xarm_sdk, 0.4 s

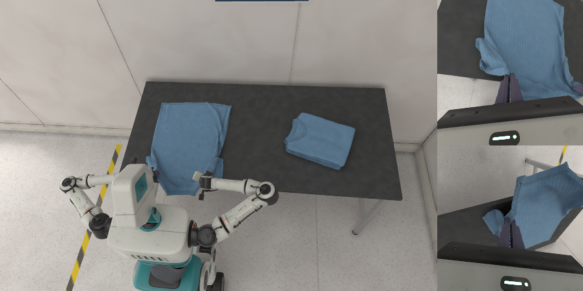R 428 -144 904, 49 22 -84, 23 90 37, 3. L 432 128 905, 50 -22 -84, 22 -90 37, 4. Base. Camera -326 -461 2553, 50 14 -86, 11 -99 -9
right.set_servo_cartesian([428.1, -144.3, 904.4, 156.4, 23.3, 156.1])
right.set_gripper_position(21)
left.set_servo_cartesian([432.0, 128.3, 905.1, 156.2, -23.6, 23.8])
left.set_gripper_position(25)
base.move(0.0, 0.0, 0.0)

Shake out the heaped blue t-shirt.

right.set_servo_cartesian([420.1, -125.9, 877.5, 159.7, 27.6, 172.1])
right.set_gripper_position(38)
left.set_servo_cartesian([424.0, 108.9, 876.9, 160.2, -28.0, 7.4])
left.set_gripper_position(35)
base.move(-0.2, 0.0, 0.0)
